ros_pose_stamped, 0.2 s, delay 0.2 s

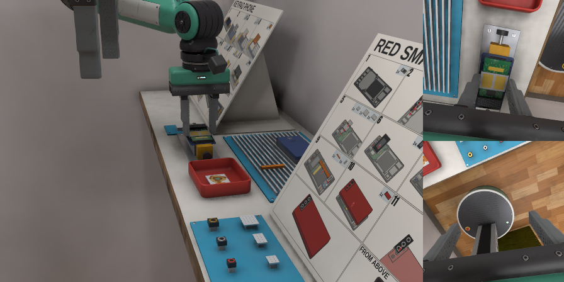R 367 -146 256, 0 0 -100, 0 -100 0, 110. L 476 228 50, 0 0 -100, -98 -19 0, 42. Camera 482 -724 356, 2 94 -33, 100 -2 0
right_pose: {position: {x: 0.3674, y: -0.1461, z: 0.2561}, orientation: {x: 1.000, y: 0.000, z: -0.001, w: 0.001}}
right_gripper: {position: 0.1100}
left_pose: {position: {x: 0.4757, y: 0.2281, z: 0.0502}, orientation: {x: -0.773, y: 0.635, z: 0.002, w: 0.001}}
left_gripper: {position: 0.0415}

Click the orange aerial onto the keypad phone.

right_pose: {position: {x: 0.3682, y: -0.1459, z: 0.2562}, orientation: {x: 1.000, y: 0.000, z: -0.001, w: 0.001}}
left_pose: {position: {x: 0.4754, y: 0.2282, z: 0.0479}, orientation: {x: -0.773, y: 0.635, z: 0.001, w: 0.000}}
left_gripper: {position: 0.0525}
